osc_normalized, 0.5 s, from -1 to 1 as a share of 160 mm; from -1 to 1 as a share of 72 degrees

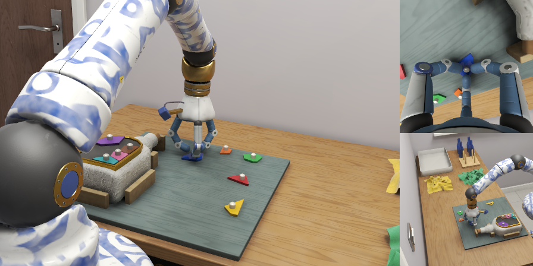R 571 264 26, -1 1 -100, 58 81 0, 18, tips 0 -17 132, 15 9 132, -15 9 133. Base. Camera -115 -420 456, 67 65 -36, 71 -70 5

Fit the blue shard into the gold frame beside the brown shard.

[0.000, 0.001, -0.052, 0.000, 0.000, 0.000, 0.79, 0.000, 0.017, 0.008, -0.014, -0.007, 0.005, 0.016, -0.005, 0.005, 0.000, 0.000, 0.000]
